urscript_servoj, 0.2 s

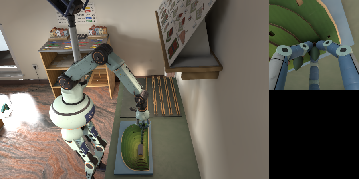R joints 5 43 97 1 36 -50, 524 -46 886, 0 0 -100, 71 70 1, 9, tips 0 -11 146, 11 6 146, -11 7 146. Torso joints 320. Base. Camera 822 -1022 1909, -27 77 -57, 95 29 -6
servoj([0.0884, 0.7464, 1.7001, 0.0199, 0.6199, -0.8802])
rq_move(239)
set_thumb([0.000, -0.011, 0.146])
set_index([0.011, 0.006, 0.146])
set_middle([-0.011, 0.007, 0.146])
set_torso([0.320])
set_base([0.000, 0.000, 0.0000])

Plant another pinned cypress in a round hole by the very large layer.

servoj([0.0867, 0.7464, 1.7034, 0.0201, 0.6159, -0.8789])
rq_move(255)
set_thumb([0.000, -0.004, 0.143])
set_index([0.001, 0.001, 0.140])
set_middle([0.000, 0.003, 0.140])
